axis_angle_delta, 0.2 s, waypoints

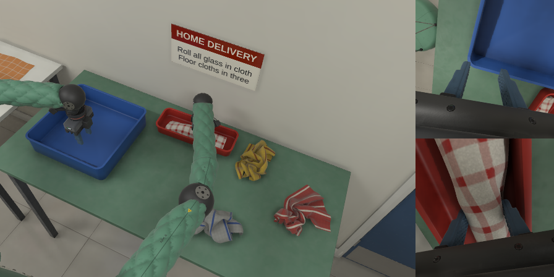R 1062 -38 887, 1 1 -100, -99 -11 -1, 52. L 659 261 1094, 0 0 -100, 99 14 0, 46. Camera 115 -472 2140, 58 24 -78, 47 -88 8

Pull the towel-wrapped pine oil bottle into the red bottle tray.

right position: 0.1 0.0 -0.1; rotation: -0.74 0.66 0.09 0.1; gripper: 6.6
left position: 0.0 0.0 0.0
